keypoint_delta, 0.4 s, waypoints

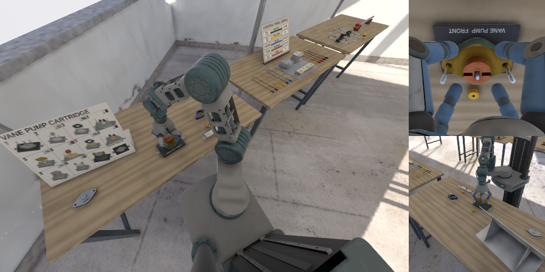R -204 640 421, -1 100 0, -99 -1 13, 75, tips 0 -47 157, 47 0 157, 0 47 157, -47 0 157. Base. Camera 719, 0 83 56, 100 0 0

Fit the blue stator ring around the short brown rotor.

R508478501501501503492498504t500500500i501500500m500500500r500500500
